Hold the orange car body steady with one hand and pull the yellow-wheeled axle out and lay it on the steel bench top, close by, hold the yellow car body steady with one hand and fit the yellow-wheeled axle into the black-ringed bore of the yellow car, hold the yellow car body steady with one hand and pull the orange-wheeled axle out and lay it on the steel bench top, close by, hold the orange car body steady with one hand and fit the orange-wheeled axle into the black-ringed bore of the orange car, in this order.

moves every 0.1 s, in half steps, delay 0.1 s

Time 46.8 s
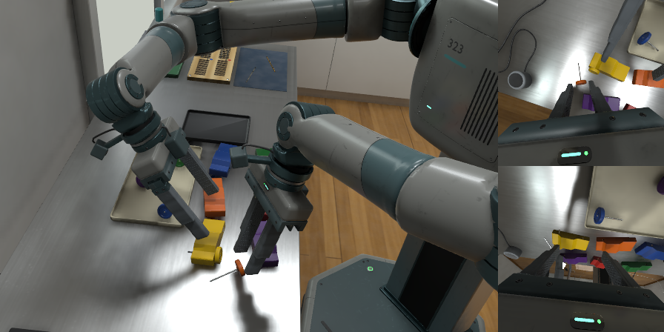C538 R493655414555584496505502600106e481603498 L510660386475596489462500592040e572573324

R503504606503470510500
R503506583502476509500
R504504558502482506500
R504502535
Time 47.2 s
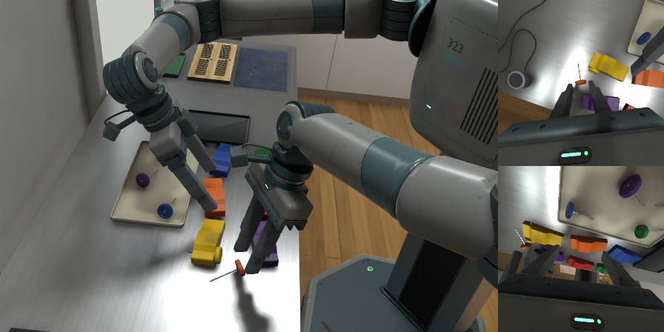C538 R493656429550587504490501600106e481603509 L510660386475596489462500592040e572573324

hold
hold
hold
L503498500
hold
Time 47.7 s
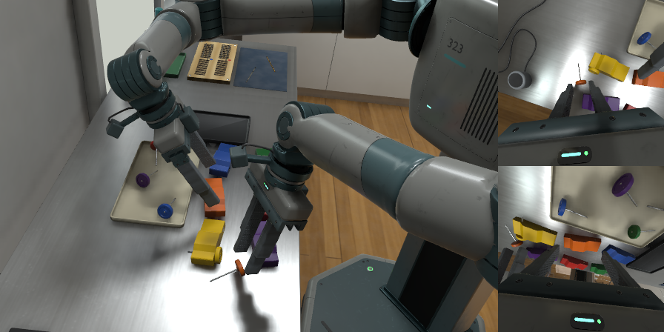C538 R494657431550587506488500599106e482602510 L510660386475596489462500592040e572573324

hold
R503512500 L503512500
R503526500500498500500 L503526500501498502500
R503538500 L503532500
R502540499 L502528499
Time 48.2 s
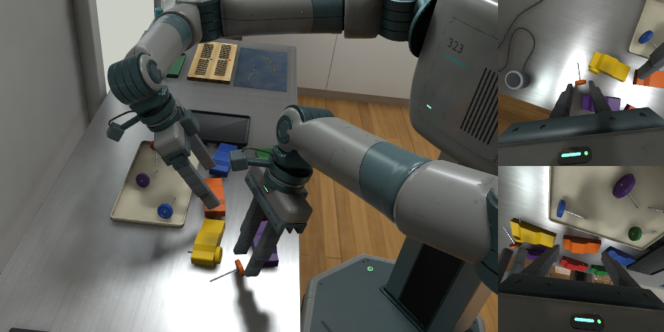C538 R494660431550587506488500599106e482604510 L510663386475596489461500592040e571575324

R502534499e502512496 L502516499
R503526500
R503516500
hold
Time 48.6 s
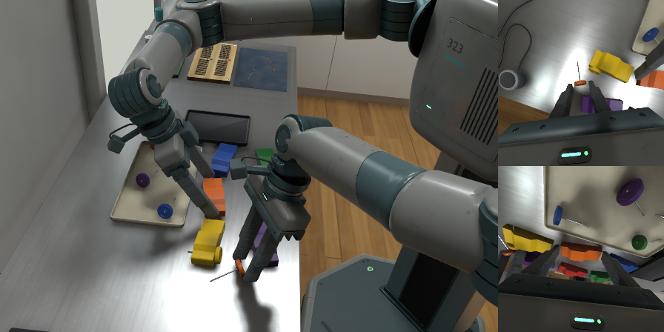C538 R494665431550587506487500599106e482606510 L510666386475596490461500592040e571577324

hold
hold
R503498500500500500481 L502498499500500500478
hold
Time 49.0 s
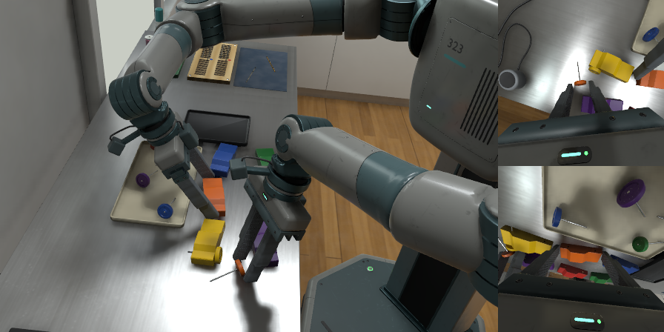C538 R493666431550587506487500599104e482606510 L510666386475596490461500592029e571577324

hold
L503498500
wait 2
R502480499502500493500 L503484500
R503462500502500486500 L503468500
R503452498504500482500 L502452499
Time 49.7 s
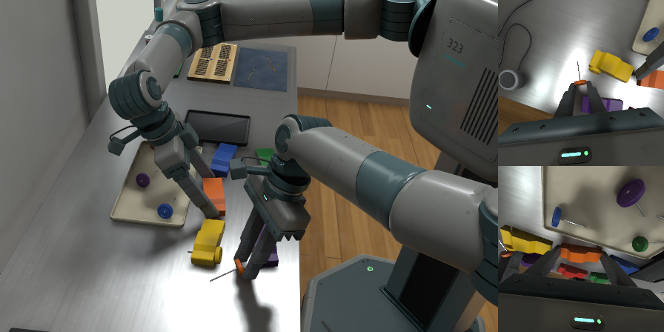C538 R493665431551586506487500599099e482606509 L510665386475596489461500592029e571576324

R504456499502500483500 L504448502
R503468498501500489500 L507454520500504503500
L514466542500508503500
R503492500500500497500 L523480576498516507500
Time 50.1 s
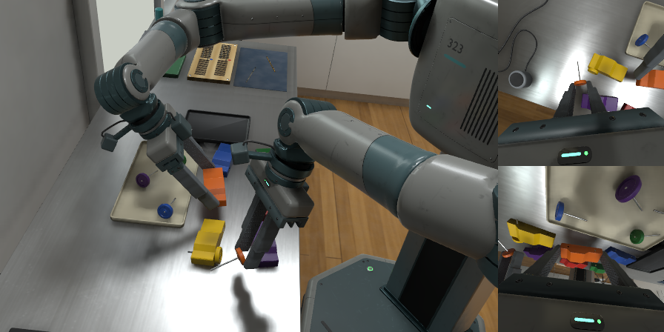C538 R494658431558581507487500599099e482605507 L511657388474596490462500593029e571571325

R503496500 L529490604497520510500
L534498620497524512500
L535500624497524512500
L533502616499524511500
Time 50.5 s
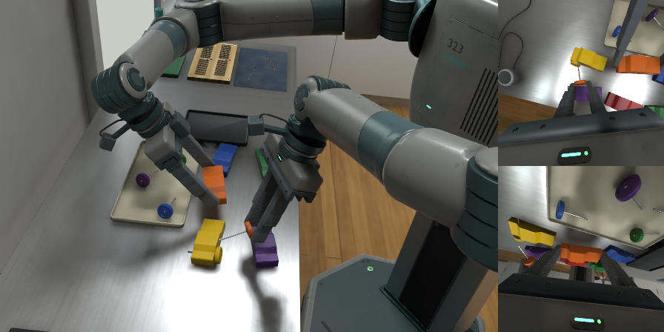C538 R494658431559580507487500599099e482605507 L515656404468594491472500596029e564571335

L529502604499522511500
L521502587499518508500
L515502572499514508500
L505502552499510506500
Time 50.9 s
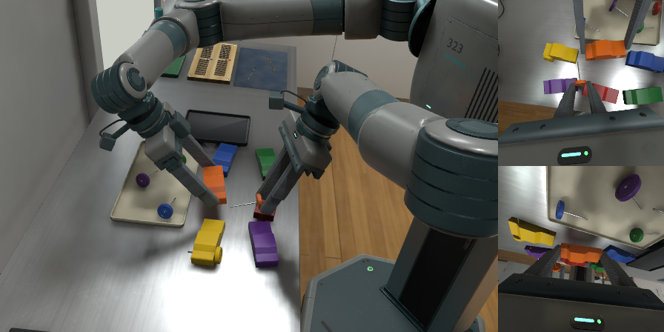C538 R494658431559580507487500599099e482605507 L519656421462592494484500599029e557571345

L498502534
L495502516501504502500
L494502505
L494500499
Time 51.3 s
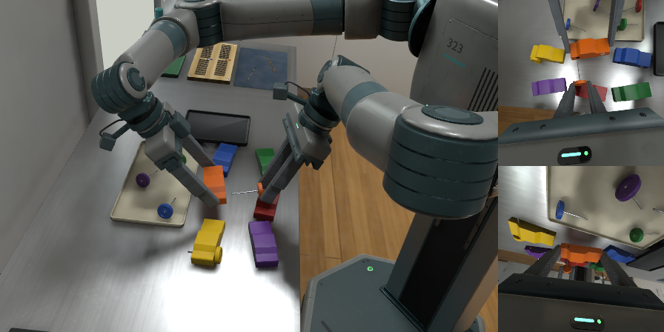C538 R494658431559580507487500599099e482605507 L518657426460591495488500599029e555572349

L494498499
L497498500
L497498500498500501500
hold
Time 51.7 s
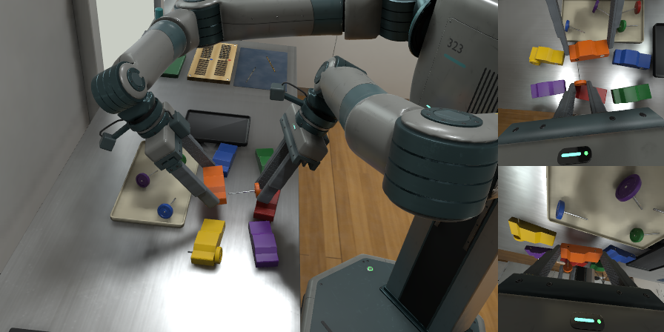C538 R494658431559580507487500599099e482605507 L517657426460591496488499599029e555572348

hold
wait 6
L502500499
L499500498
hold
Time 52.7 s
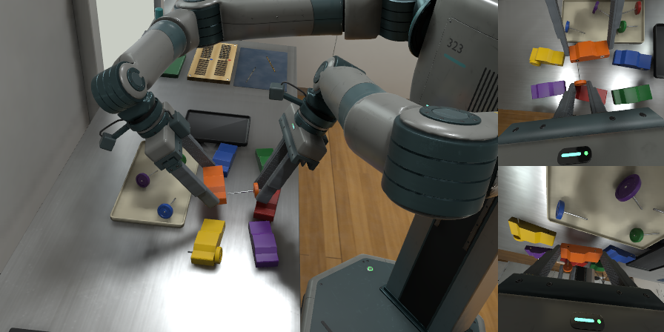C538 R494658431559580507487500599099e482605507 L517657426459591495488500599029e555572349

L496498498
L496498498
L494500499
L494500499
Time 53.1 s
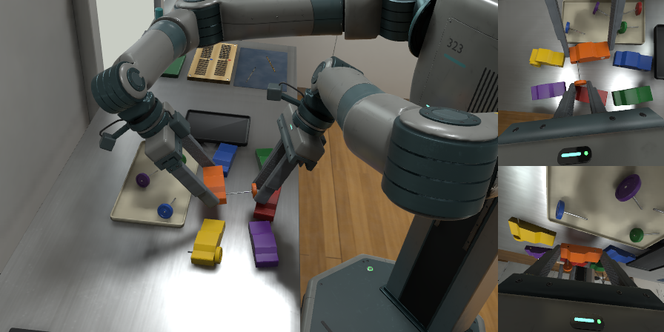C538 R494658431559580507487500599099e482605507 L516657426459591495488500599029e555573349

hold
hold
L502498499
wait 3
L490500497
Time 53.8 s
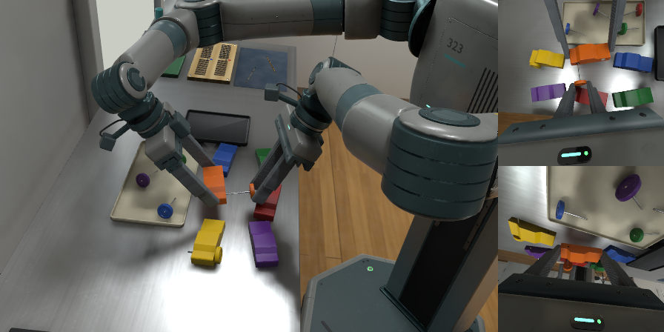C538 R494658431559580507487500599099e482605507 L515658426459591495488500599029e555573349

L478500497
L465502494
L461502495
L461504495
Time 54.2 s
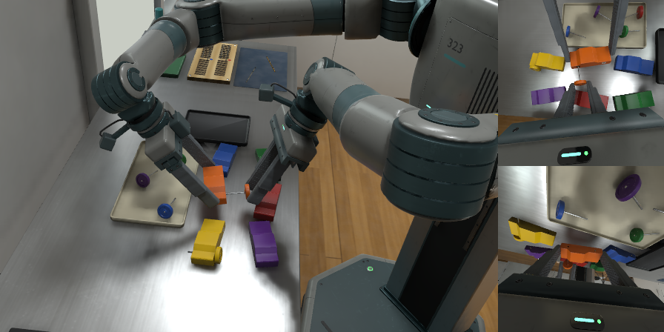C538 R494658431559580507487500599099e482605507 L511658425460591495488500599029e555573349

L461502495501500502500
L466502496
L474502495
hold
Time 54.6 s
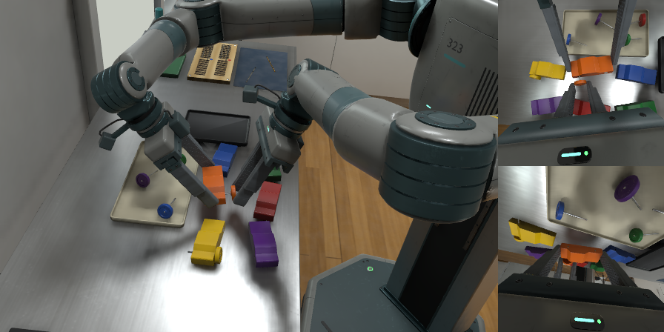C538 R493658431559580507488500599099e482605507 L505659425460591496488500599029e554574349

hold
hold
L500498500
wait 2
L503498500
L506498501
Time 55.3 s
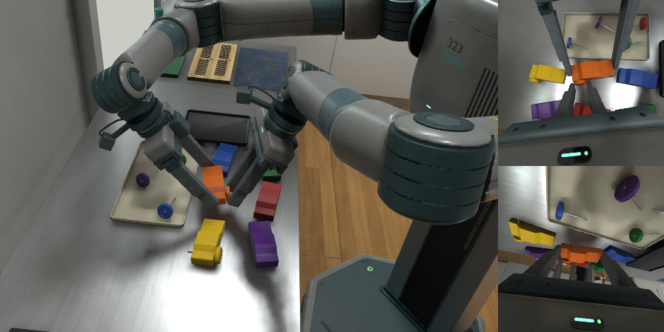C538 R493658431559580507488500599099e482605507 L503659424459591496488499599029e554575349

L507498500
hold
hold
hold
hold
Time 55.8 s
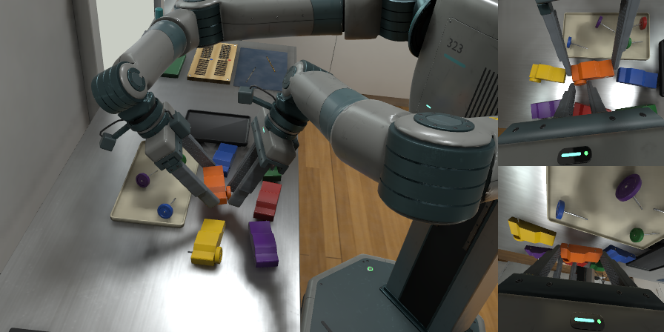C538 R494658431559580507487500599099e482605507 L504659424459591496488499599029e554575349

hold
L503498500500500500511
hold
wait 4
L513494500
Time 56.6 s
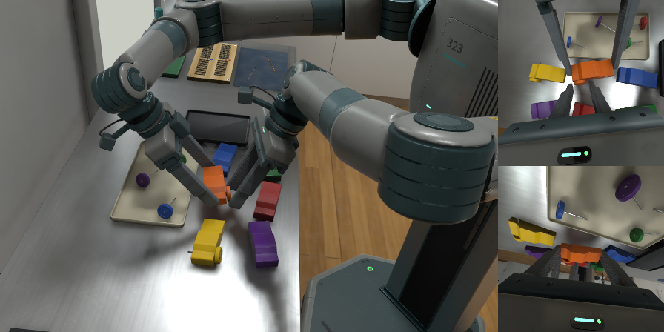C538 R494658431559580507487500599099e482605507 L504659425459591496488499599040e554575349

L521492501
L527490502
L528490504
L521492501
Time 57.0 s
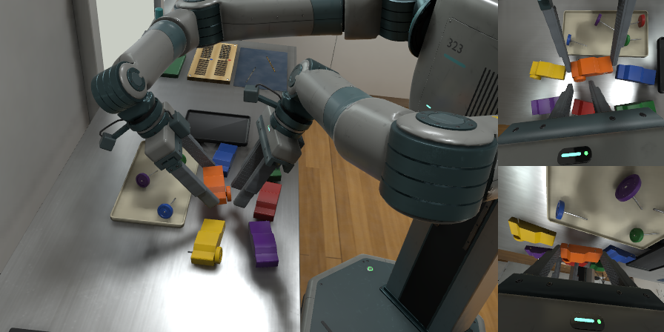C538 R494658431559580507487500599099e482605507 L507658425459591496488499599040e555574349

hold
hold
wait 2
R514504505 L517478502e503482500
R522514509 L532458503e508466497
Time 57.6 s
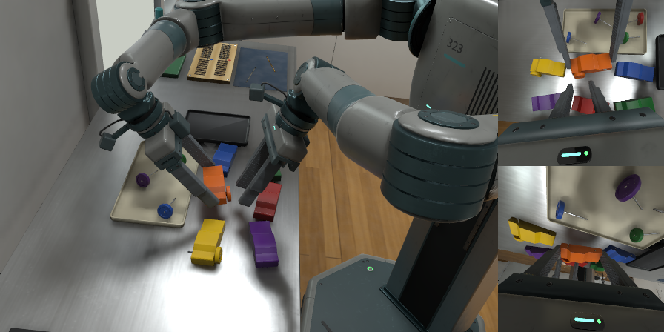C538 R494658431559580507487500599099e482605507 L508657425459591496488499599040e555573349

R522526509 L545440506
R515532506 L549434505
R508532501 L544440504
R504526499 L537454502
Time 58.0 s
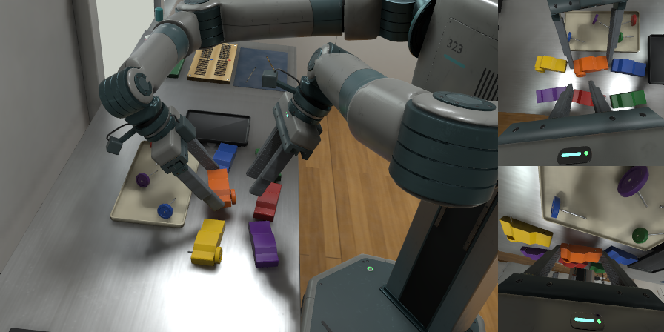C538 R496662433559580507487500599099e482608509 L515648426459591496488499599040e557565348

R503516498 L524470502
hold
R503502500
R503500500500500500510
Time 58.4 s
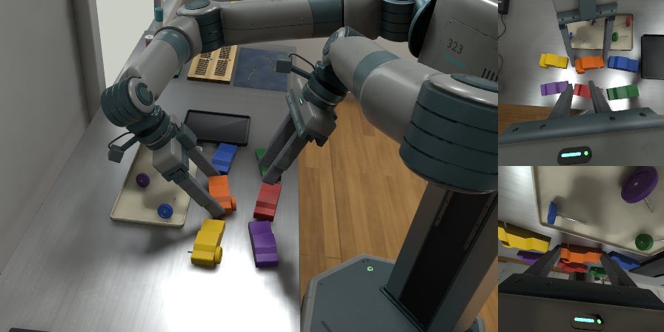C538 R496665432559580507487500599099e482609508 L518644426459591496488499599040e558562348

R503498500500500500507
hold
hold
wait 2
R503482500
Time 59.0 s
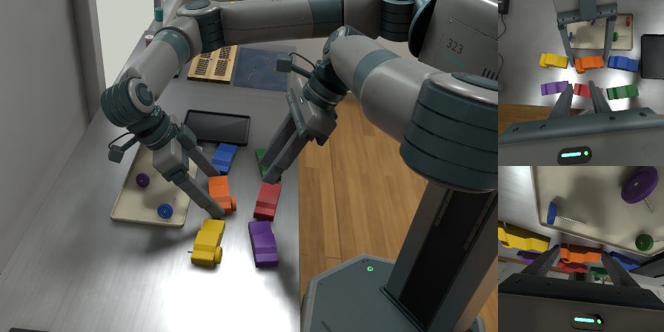C538 R496665432559580507487500599106e483609509 L518644426459591496488499599040e558562348

R503464500
R502438499
R502422499
R502416499e492458493
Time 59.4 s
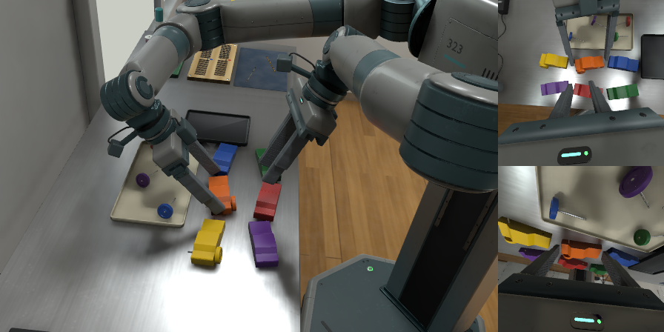C538 R496659432559580507487500599106e482605509 L518644426459591496488499599040e558562348

R503422500e494460499
R503436500e495462496
R503452500e496466498
R503470500
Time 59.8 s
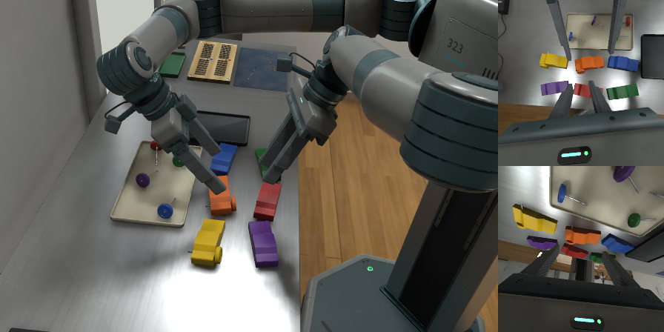C538 R496647432559580507487500599106e481599509 L518644426459591496488499599040e557562348

hold
R504492499
hold
hold
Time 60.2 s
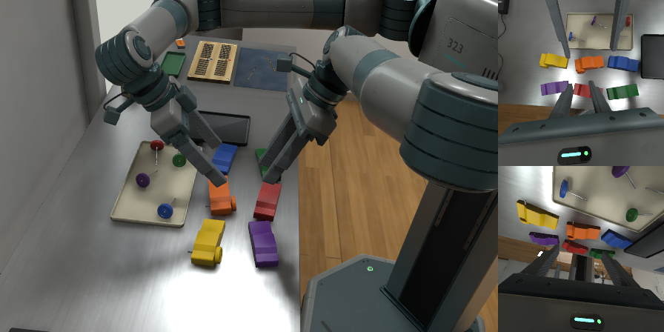C538 R496645433559580507487500599106e481597509 L518644426459591496488499599040e557562348

hold
hold
hold
hold
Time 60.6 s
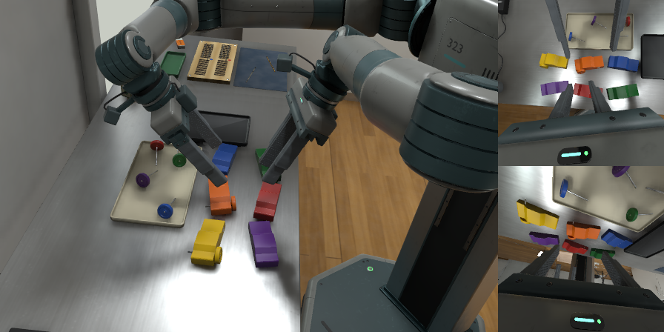C538 R496645433559580507487500599106e481597509 L518644426459591496488499599040e557562348

hold
hold
hold
hold
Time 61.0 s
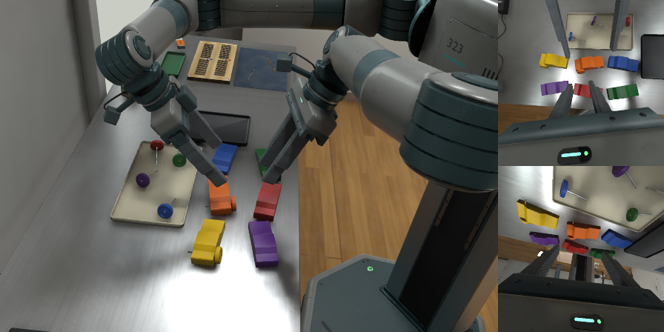C538 R496645433559580507487500599106e481597509 L518644426459591496488499599040e557562348

done
